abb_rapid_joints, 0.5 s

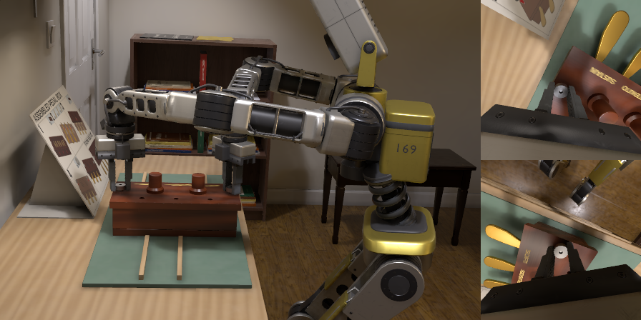R joints 100 -5 -95 91 -80 83 -137, 332 112 114, 0 0 -100, -79 62 1, 24. L joints 100 22 -107 54 105 -85 152, 589 191 114, 0 0 -100, -85 -53 0, 24. Torso joints 348. Base. Camera 27 1531 614, 19 -94 -28, -98 -21 5
T_ROB_R: MoveAbsJ [100.0,-5.1,-95.3,91.2,-79.8,83.4,-136.7], vmax, fine, tool0;
T_ROB_R: g_MoveTo 23.9;
T_ROB_L: MoveAbsJ [99.7,22.2,-106.7,54.1,104.9,-84.7,151.8], vmax, fine, tool0;
T_ROB_L: g_MoveTo 24.5;
Set_torso [347.9];
Set_base [0.0,0.0,0.0];

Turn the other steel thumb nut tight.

T_ROB_R: MoveAbsJ [102.9,-5.6,-98.0,91.1,-76.9,80.5,-75.7], vmax, fine, tool0;
T_ROB_R: g_MoveTo 0.1;
T_ROB_L: MoveAbsJ [98.6,22.5,-104.3,53.9,103.0,-85.8,90.0], vmax, fine, tool0;
T_ROB_L: g_MoveTo 0.0;
